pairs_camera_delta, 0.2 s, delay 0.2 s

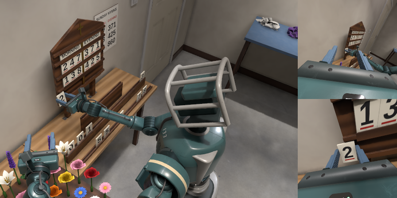R -452 -5 1353, -88 -28 39, 48 -55 68, 49. L -363 130 871, -23 -67 71, 96 -6 26, 62. Base. Camera 1212, 13 -72 -68

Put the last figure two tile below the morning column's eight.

R: position x=-9 y=-7 z=+4 rotation rx=+3.9 ry=-4.7 rz=+5.8 grip=-6 | L: position x=+0 y=+0 z=+0 | base forward=+0 left=+0 turn_left=+0.0
